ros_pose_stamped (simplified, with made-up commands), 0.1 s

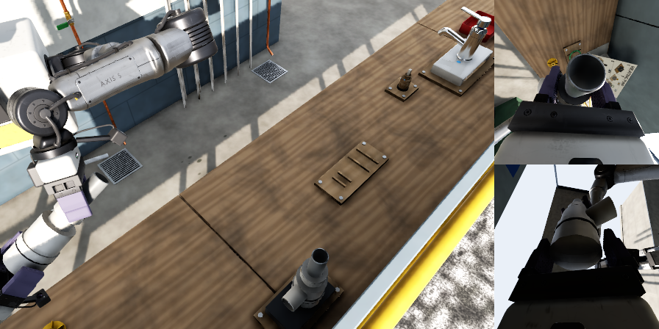R 533 41 289, -21 86 46, -96 -10 -25, 82. L 507 157 346, 49 -3 -87, 87 -4 49, 53. Base. Camera 934 282 901, -55 26 -80, 43 90 0
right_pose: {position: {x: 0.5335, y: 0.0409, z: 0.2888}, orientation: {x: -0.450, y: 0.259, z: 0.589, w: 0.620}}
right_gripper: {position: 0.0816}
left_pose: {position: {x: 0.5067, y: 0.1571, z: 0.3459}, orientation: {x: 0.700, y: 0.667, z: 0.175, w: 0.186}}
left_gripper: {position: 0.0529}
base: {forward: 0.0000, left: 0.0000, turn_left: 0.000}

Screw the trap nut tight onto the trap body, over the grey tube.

right_pose: {position: {x: 0.5340, y: 0.0406, z: 0.2893}, orientation: {x: -0.501, y: 0.144, z: 0.429, w: 0.737}}
left_pose: {position: {x: 0.5062, y: 0.1566, z: 0.3453}, orientation: {x: 0.660, y: 0.742, z: 0.061, w: 0.101}}
left_gripper: {position: 0.0434}
